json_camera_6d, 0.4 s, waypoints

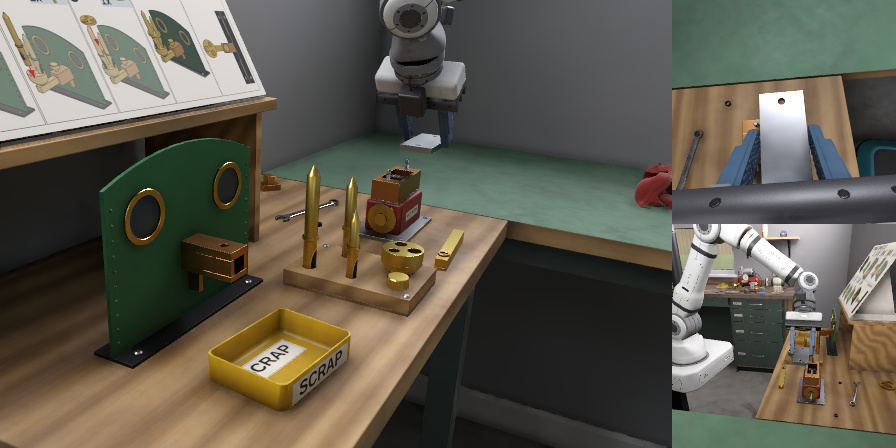R 132 -130 897, 20 60 77, 90 19 -38, 46. Camera 1132, 6 -94 -33
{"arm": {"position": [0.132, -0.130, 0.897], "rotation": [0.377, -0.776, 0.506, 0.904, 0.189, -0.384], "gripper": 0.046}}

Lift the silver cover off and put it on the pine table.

{"arm": {"position": [0.197, -0.105, 0.943], "rotation": [0.377, -0.777, 0.505, 0.903, 0.187, -0.386], "gripper": 0.036}}
